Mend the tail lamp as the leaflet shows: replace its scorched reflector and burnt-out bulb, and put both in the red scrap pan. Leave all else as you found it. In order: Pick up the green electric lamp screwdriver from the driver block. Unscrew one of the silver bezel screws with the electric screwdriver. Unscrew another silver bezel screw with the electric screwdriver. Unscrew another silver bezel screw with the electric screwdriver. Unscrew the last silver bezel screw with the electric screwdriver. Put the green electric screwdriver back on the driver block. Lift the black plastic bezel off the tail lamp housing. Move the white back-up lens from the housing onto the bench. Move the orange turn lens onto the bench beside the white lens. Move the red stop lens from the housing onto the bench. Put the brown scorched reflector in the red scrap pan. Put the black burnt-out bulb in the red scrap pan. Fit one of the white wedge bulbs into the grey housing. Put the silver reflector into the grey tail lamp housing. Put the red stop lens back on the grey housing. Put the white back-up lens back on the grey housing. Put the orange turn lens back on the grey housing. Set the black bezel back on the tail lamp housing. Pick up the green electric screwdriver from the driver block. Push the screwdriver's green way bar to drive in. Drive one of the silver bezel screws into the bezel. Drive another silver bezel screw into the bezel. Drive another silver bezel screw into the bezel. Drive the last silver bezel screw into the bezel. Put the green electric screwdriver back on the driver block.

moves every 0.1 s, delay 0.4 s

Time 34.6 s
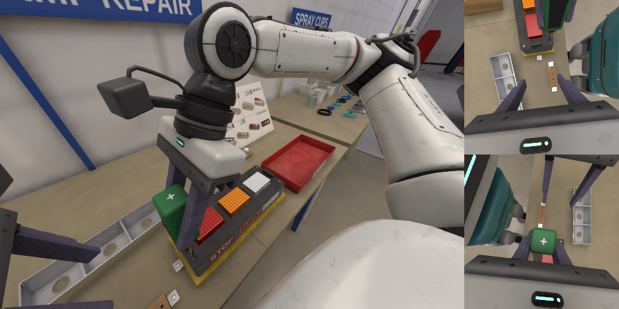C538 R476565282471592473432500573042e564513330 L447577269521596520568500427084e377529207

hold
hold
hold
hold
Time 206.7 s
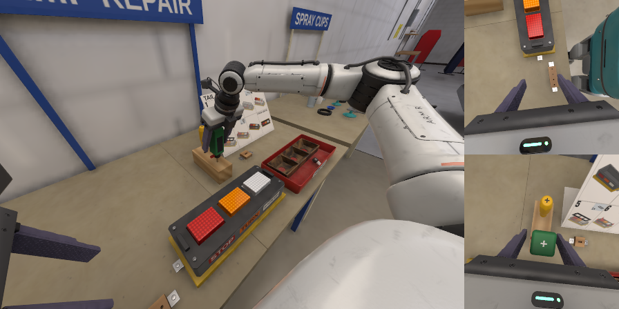C538 R483584373474592528574500567078e572521331 L447577270522595520568500427084e382509200

R503490497
R506478493
R508470491
R509467490
R510464489
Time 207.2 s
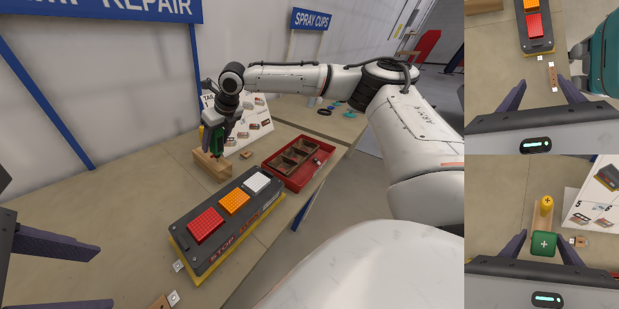C538 R483584373474592528574500567078e572521331 L447577270522595520568500427084e382509200

R511462489e507486493
R511461488e506484492
R510463489
R508470491
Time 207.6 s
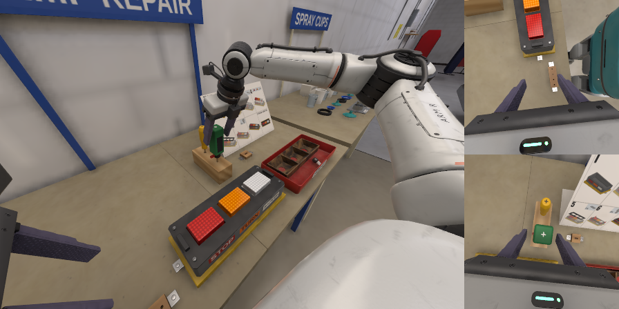C538 R486572369474592528574500567078e575518329 L447577270522595520568500427084e382509200

R506478494
R503488496
hold
hold
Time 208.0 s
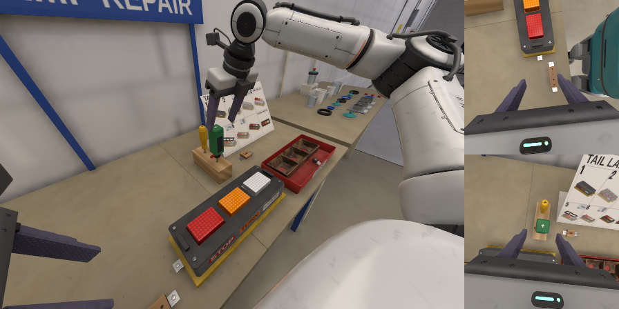C538 R491556364474592528574500567078e578512326 L447577270522595520568500427084e382509200

hold
hold
hold
hold
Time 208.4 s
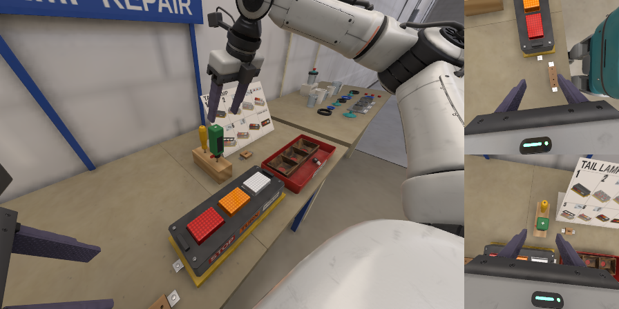C538 R492549362474592528574500567078e579511325 L447577270522595520568500427084e382509200

hold
hold
hold
hold
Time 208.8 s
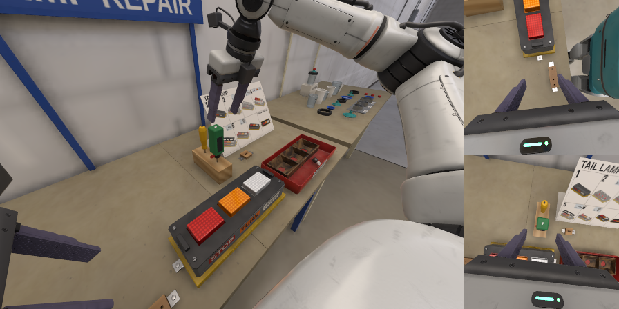C538 R492549362474593528574500567078e578511325 L447577270522595520568500427084e382509200

hold
hold
hold
hold
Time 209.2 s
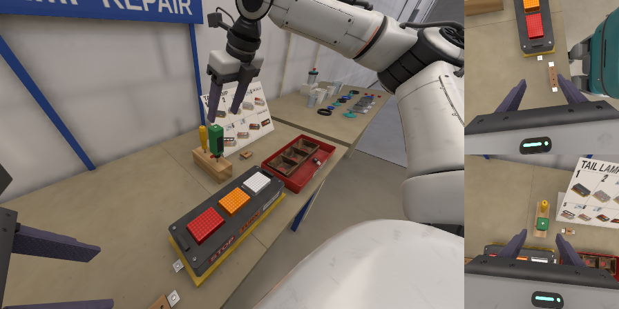C538 R492549362474593528574500567078e578511325 L447577270522595520568500427084e382509200

done
